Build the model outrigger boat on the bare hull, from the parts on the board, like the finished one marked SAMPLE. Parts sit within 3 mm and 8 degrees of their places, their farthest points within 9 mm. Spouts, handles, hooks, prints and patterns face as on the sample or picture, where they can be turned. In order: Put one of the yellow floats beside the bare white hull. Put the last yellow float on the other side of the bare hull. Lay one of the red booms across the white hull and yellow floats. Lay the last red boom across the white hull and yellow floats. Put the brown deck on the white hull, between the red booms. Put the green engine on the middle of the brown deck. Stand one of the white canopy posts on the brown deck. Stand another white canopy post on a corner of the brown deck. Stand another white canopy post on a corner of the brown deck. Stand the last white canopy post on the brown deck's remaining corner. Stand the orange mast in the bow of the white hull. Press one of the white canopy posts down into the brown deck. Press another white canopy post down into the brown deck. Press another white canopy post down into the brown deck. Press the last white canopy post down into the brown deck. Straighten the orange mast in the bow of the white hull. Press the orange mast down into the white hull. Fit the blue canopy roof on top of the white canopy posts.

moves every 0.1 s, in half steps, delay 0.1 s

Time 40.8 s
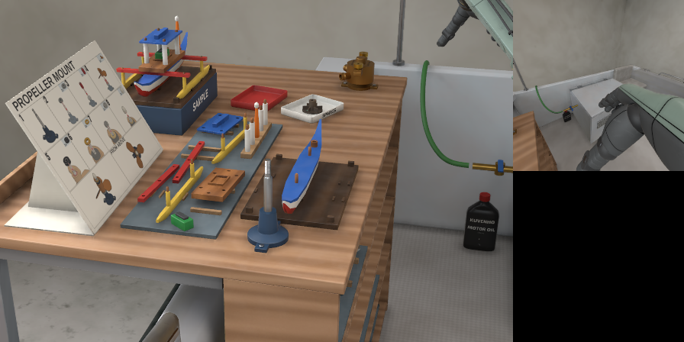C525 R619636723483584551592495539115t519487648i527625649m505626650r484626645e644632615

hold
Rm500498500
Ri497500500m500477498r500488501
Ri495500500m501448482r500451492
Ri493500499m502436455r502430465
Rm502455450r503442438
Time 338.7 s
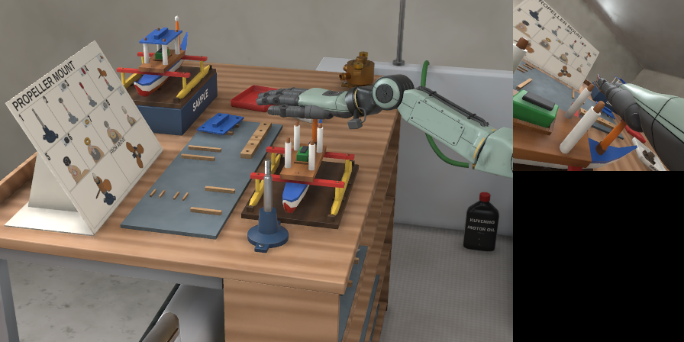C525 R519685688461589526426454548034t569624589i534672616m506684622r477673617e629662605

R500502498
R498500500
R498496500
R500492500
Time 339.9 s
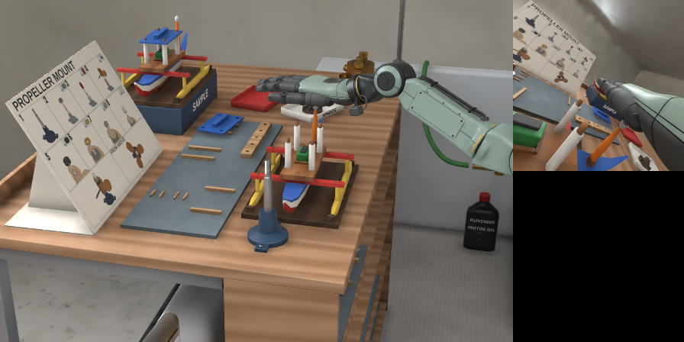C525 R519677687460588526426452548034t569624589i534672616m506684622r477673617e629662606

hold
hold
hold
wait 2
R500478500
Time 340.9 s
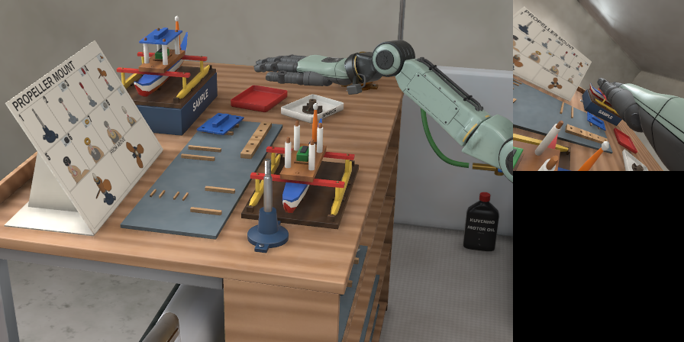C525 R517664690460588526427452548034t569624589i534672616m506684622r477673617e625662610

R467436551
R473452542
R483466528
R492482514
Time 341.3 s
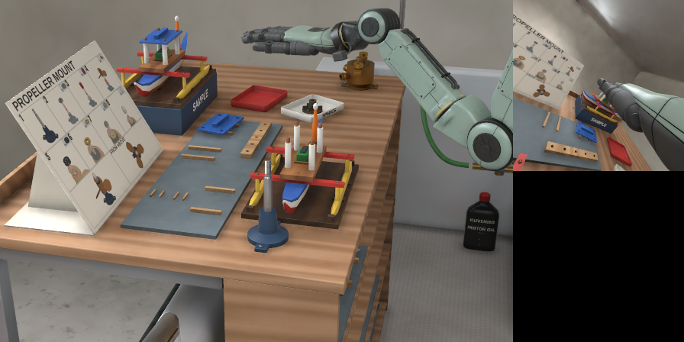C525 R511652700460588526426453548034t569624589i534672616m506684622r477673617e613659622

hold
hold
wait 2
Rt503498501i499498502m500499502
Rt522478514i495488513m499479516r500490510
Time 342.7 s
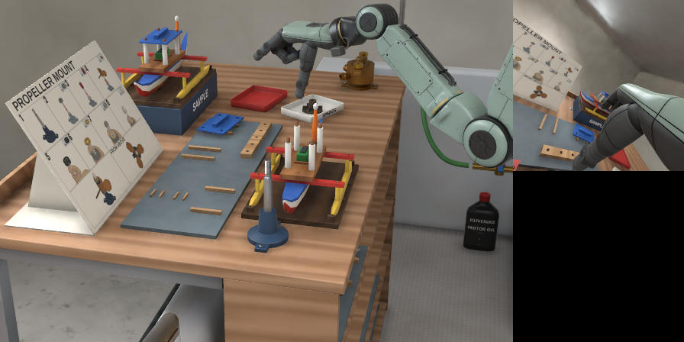C525 R510651701460588526426452548078t527491649i519625648m508552594r487547586e611658624

R476498527496498491500t495509501i500494502
R459498544495496487500t498512501i500491501
R444498561494494481500t500512500i500490500
R438498571492494479500t500511500i500490500
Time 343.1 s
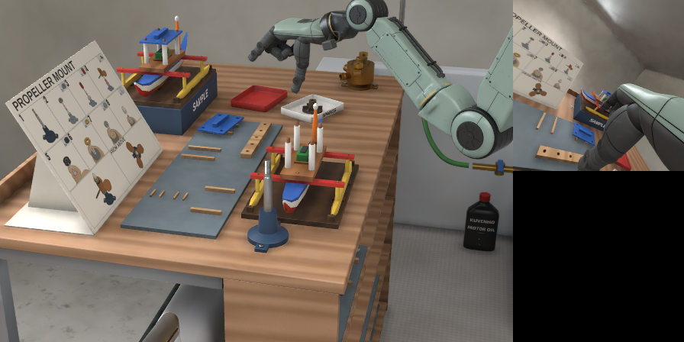C525 R506651706465591524423458548069t520497649i519618650m508553590r487548580e604655630

R438496571492494479500t500510500i500491500
R441496566494494479500t500509496i500490499
R446494561494494481500t500510489i500489493
R451496554495496485500t501510484i500490488
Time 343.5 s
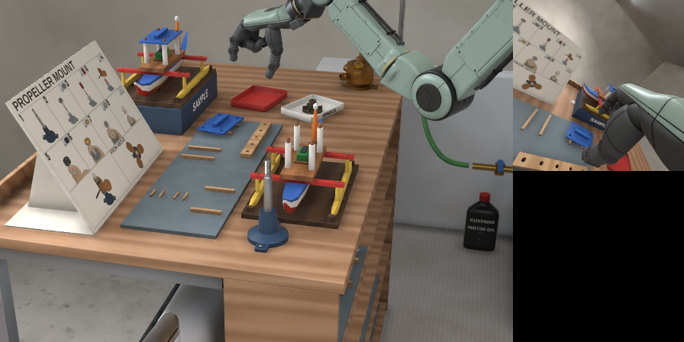C525 R493651722480597516415475546049t520511648i520604650m508553590r487548580e587641648

R454498549497496484500i502491484
R457498545497496486500t502506490i503492487
R464498537498498490500t501507495i501497493
R469498532498498490500t501505497i501496498
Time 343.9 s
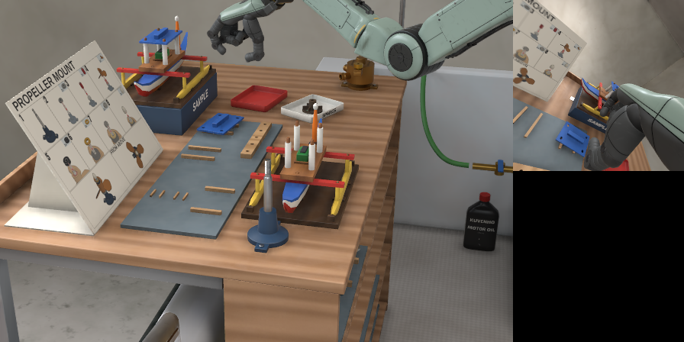C525 R483650733492599512411488543031t521522632i522590633m508553590r487548580e575624660

R471498532498498490500t500502499i500496500
R471498532499498492500
R475502527499498492500
R480500522499498494500t500501500
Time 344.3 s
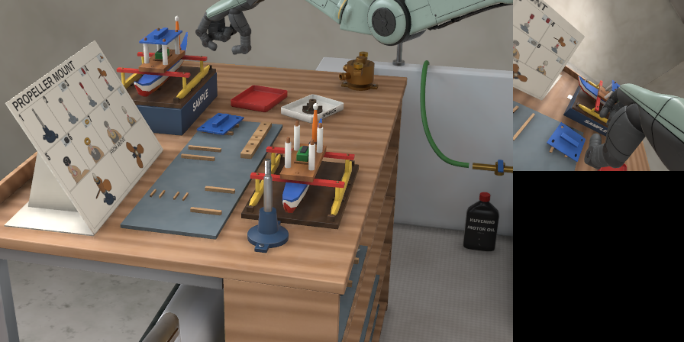C525 R477650740500600509409496542024t522526629i522585631m508553590r487548580e567608667

R481498520499498496500
R488498512
R497498505500500500500
R500502500
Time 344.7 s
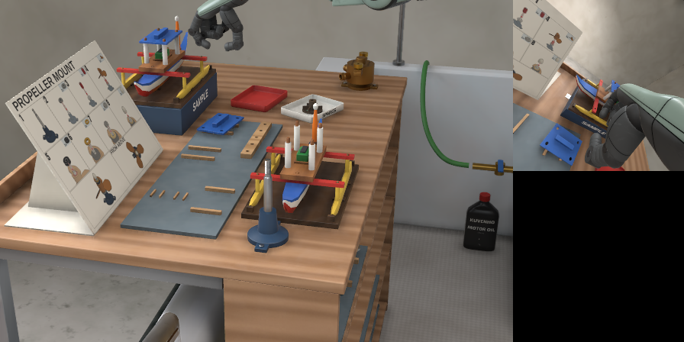C525 R473650744504600508409500541022t522527629i522585631m508553590r487548580e562593671

hold
hold
R500506500
R500516500e500516500
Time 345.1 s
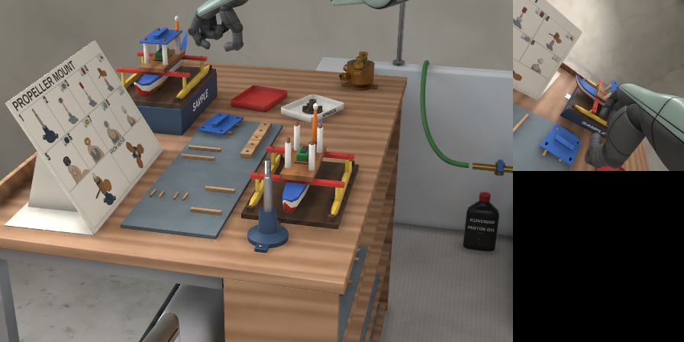C525 R473650744504600508409500541022t522527629i522585631m508553590r487548580e562593671

R500528500e500534500
R500540500e500544500
R500548500e500542500
R500552500e500538500
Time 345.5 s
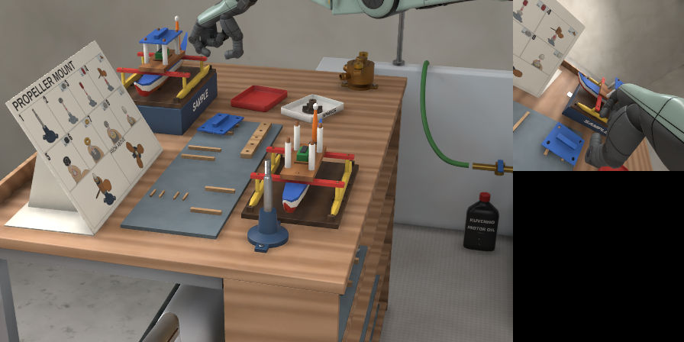C525 R473656744504600508409500541022t522527629i522585631m508553590r487548580e562599671

R500544500e500538500
R500538500e500540500
R500538500e500540500
R500538500e500540500
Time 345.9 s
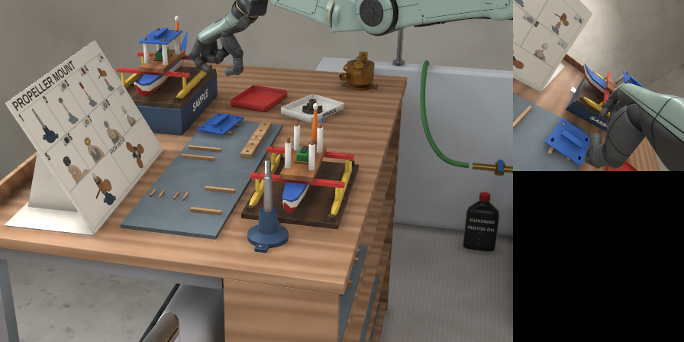C525 R473667744504600508409500541022t522527629i522585631m508553590r487548580e562608671

R500538500e500540500
R500536500e500540500
R500540500e500540500
R500540500e500540500
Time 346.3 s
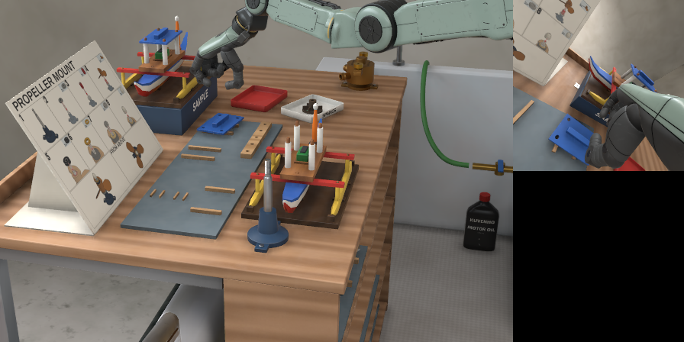C525 R473675744504600508409500541022t522527629i522585631m508553590r487548580e562617671

R500540500e500540500
R500540500e500540500
R500534500e500542500
R500524500e500540500
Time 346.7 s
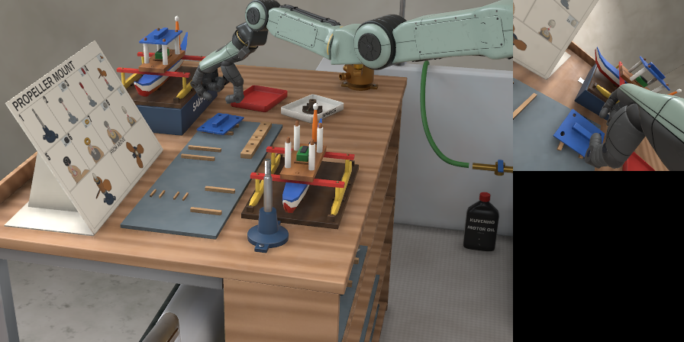C525 R473685744504600508409500541022t522527629i522585631m508553590r487548580e562626671

hold
hold
hold
hold
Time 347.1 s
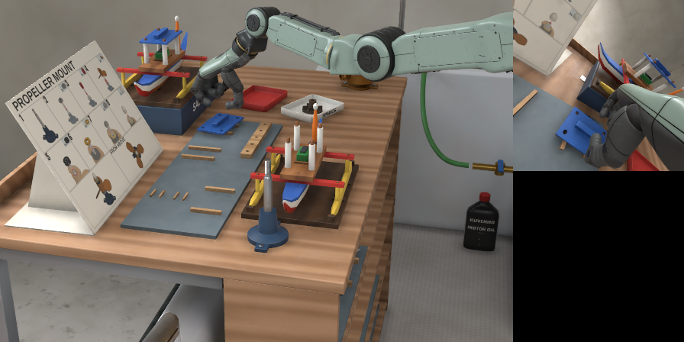C525 R473687744504600508409500541022t522527629i522585631m508553590r487548580e562631671

hold
hold
hold
hold
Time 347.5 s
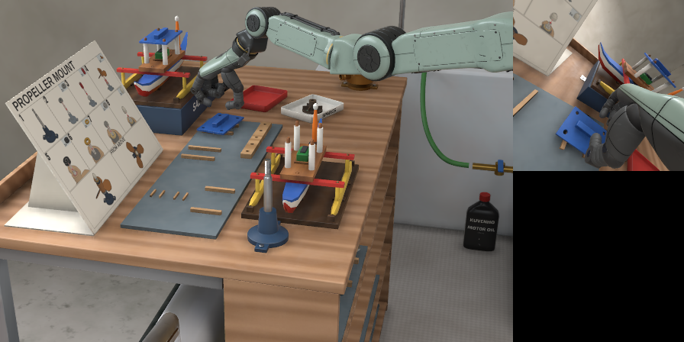C525 R473688744504600508409500541022t522527629i522585631m508553590r487548580e562631671

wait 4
R502514500t500503500i500496500
R502528502t500505500i500495500
R502534502i501495500
R500532502502498500500t500503500i500495500
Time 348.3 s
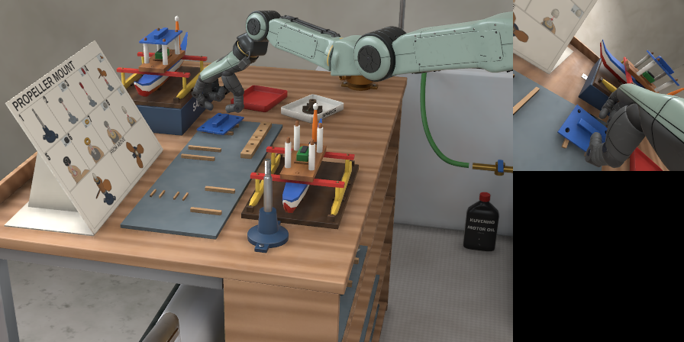C525 R474690744504600508409500541020t522529629i523583631m508553590r487548580e562631671

R500528502t500502500i500497500
R500518502t500502500i500498500
R502510502t500503500
R500506500t500500499i500497499
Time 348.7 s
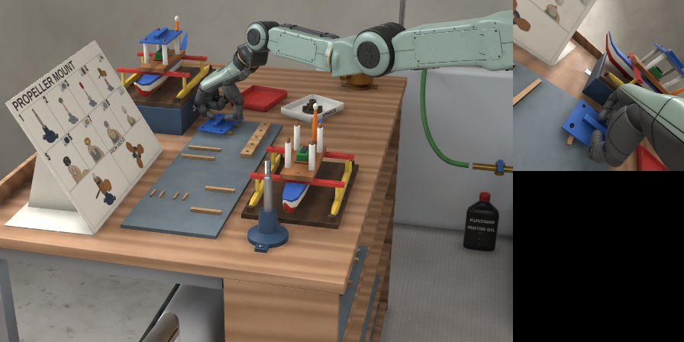C525 R474696744504600509408500540013t522533629i523578631m508553590r487548580e562629672

R500504500t500499500i500499500
Rt500499500i500499500
Rt500502500i500501500
Rt500502500
Rt500501500i500498500
Rt500504500i500495500
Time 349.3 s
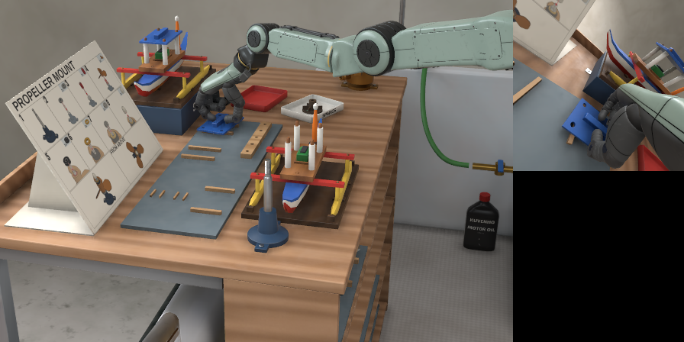C525 R474697745504600509408500540011t522535628i523577631m508553590r487548580e562628672

R500498500
Rt500504500i501495500
Ri501495500
Rt500502500i501495500
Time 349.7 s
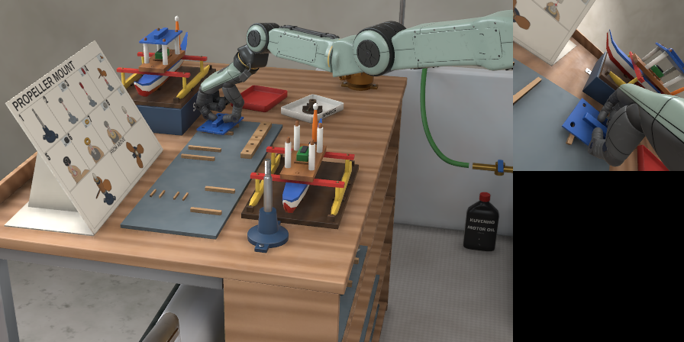C525 R474697745504600509408500540005t522539629i524572631m508553590r487548580e562628672

R500502498t500497500i500499500
Rt500501499i500497498m500500499r500500499
Rt501505497i501495496m500500496r500500496
Rt501508496i501493496
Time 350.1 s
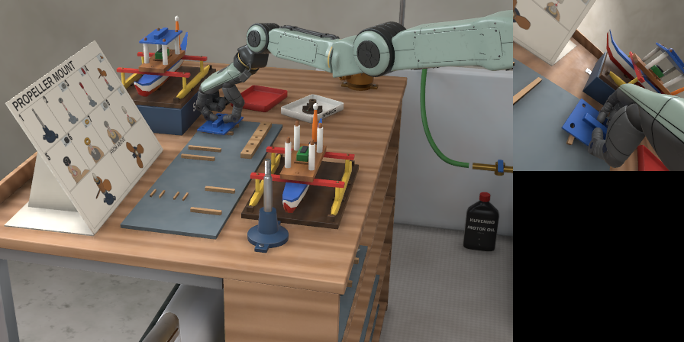C525 R474697745504600509408500540004t522538629i524569631m508553589r487548579e562629672

Rm500500496r500500496
Rt501508497i501492497m500500496r500500497
Rr500500497
Rm500500496r500501497
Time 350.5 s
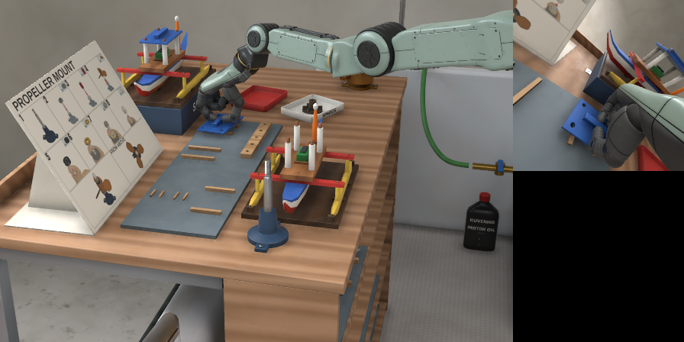C525 R474697744504600509408500540002t523540628i525568630m508553584r487548574e562629672

R500494500m500500496r500501497e500494500
R500482500e500482500
R500468500m500500497r500501497e502472500
R502456500m500501497e502470500
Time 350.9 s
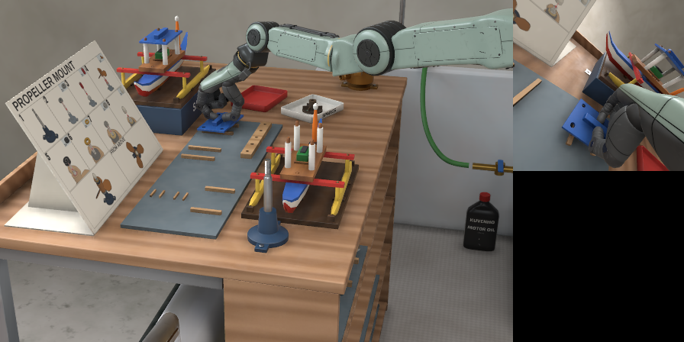C525 R474696745504600509408500540001t522540628i524568631m508553579r487549571e562627672

R502452500e502468500
R500456500r500502498e502466500
R500462500e500464500
R500466500e500464500
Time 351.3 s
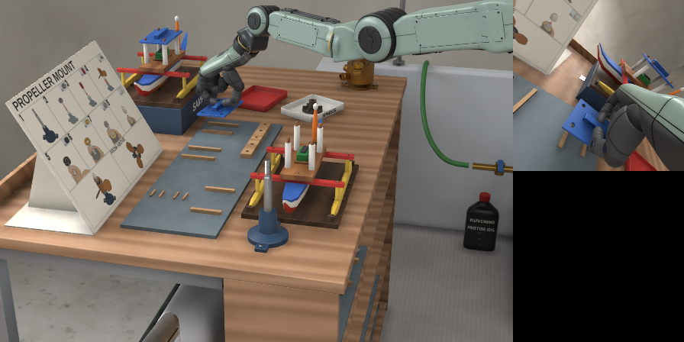C525 R474686745504600509408500540002t522540628i524568631m508554576r487551568e562620672

R500466500e500464500
R500466500e500466500
R500468500e500468500
R500470500e502470500
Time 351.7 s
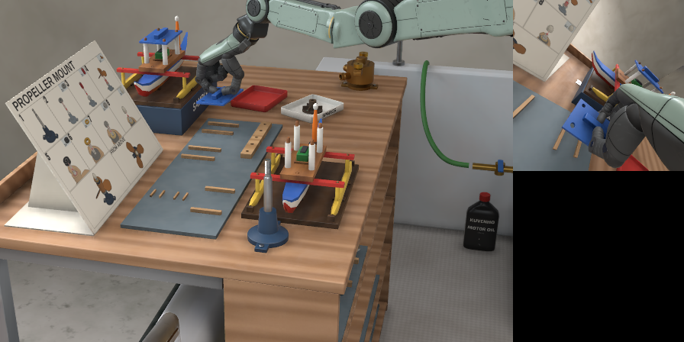C525 R474678745504600509408500540002t522540628i524568631m508554576r487552567e562612672

R500472500e502470500
R500470498e502470500
R500466498e502468500
R500464500e502466500
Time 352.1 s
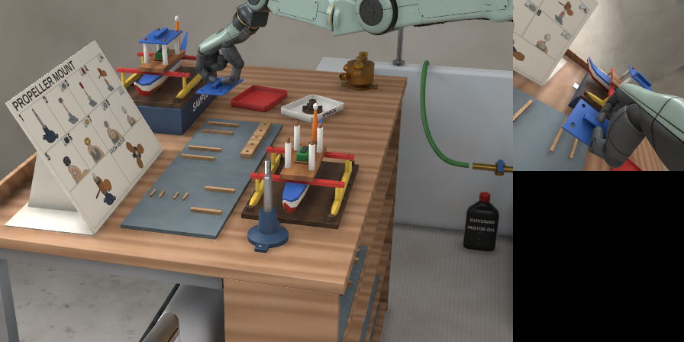C525 R474671745504600509408500540002t522540628i524568631m508554576r487552567e562606672

R500466500e500466500
R500468500e502466500
R500470500e502466500
R502472500e500466500
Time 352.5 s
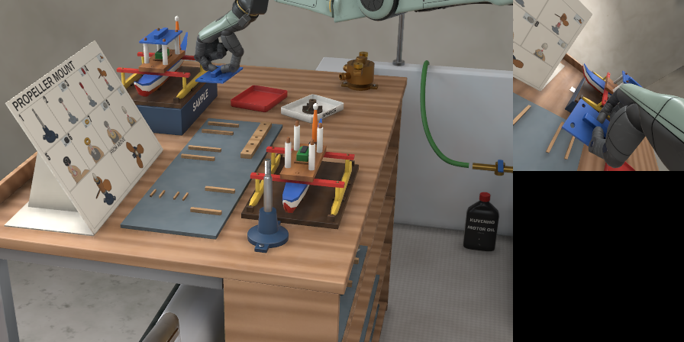C525 R474664745504600509408500540002t522540628i524568631m508554576r487552567e562598672

R502480500e500462502
R500492500e502474502
hold
hold
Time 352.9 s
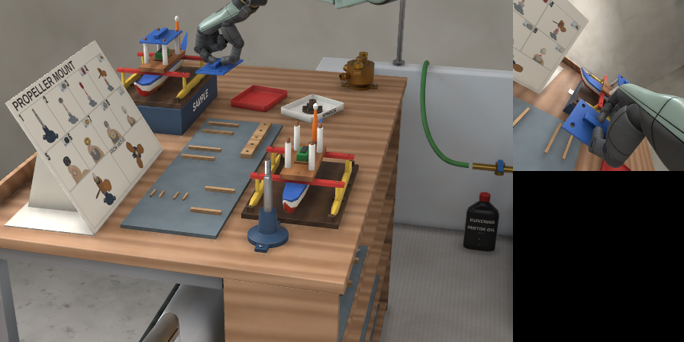C525 R474660745504600509408500540002t522540628i524568631m508554576r487552567e562591672

hold
hold
R503486493
R506474489
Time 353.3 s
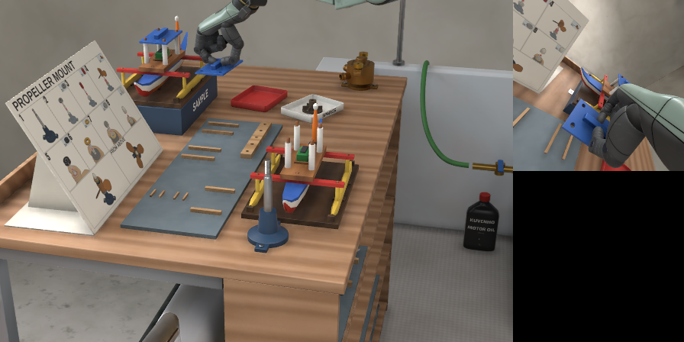C525 R474660745504600509408500540002t522540628i524568631m508554576r487552567e562591672

R510476480
R515484471
R520494464500498500500
R520496464
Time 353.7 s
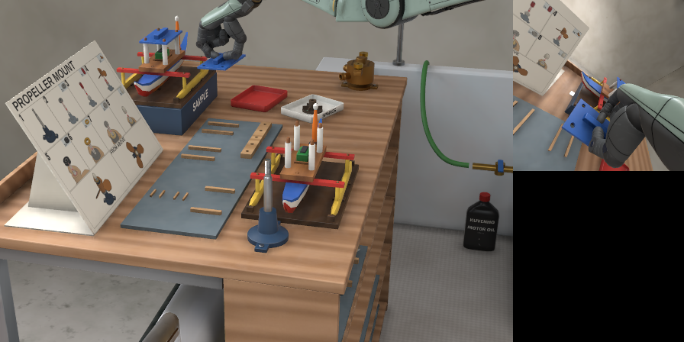C525 R476655740504600509408500540002t522540628i524568631m508554576r487552567e565604668

R521498461498498500500
R525498451
R531500439500498500500
R536500432500498500500
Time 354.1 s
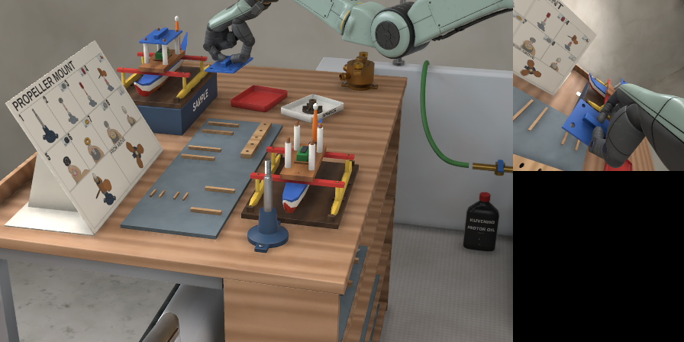C525 R481655731503600509408499539002t522540628i524568631m508554576r487552567e570618661

R539500426498496500500
R542500419
R547502414500496498500
R548502410500496498500
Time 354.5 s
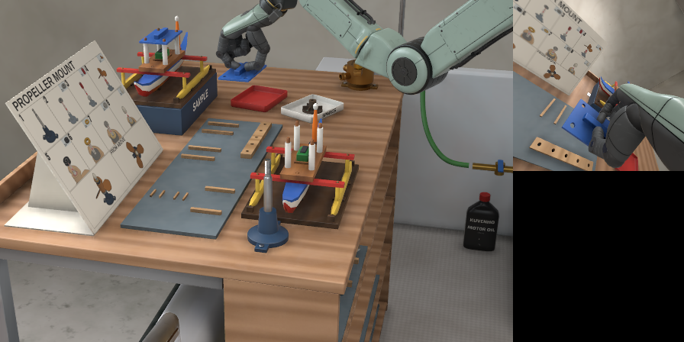C525 R490655715501600510407497537002t522540628i524568631m508554576r487552567e578633651

R548500410498496500500
R546500408498496500500
R546500410498496498500
R548500410498496498500
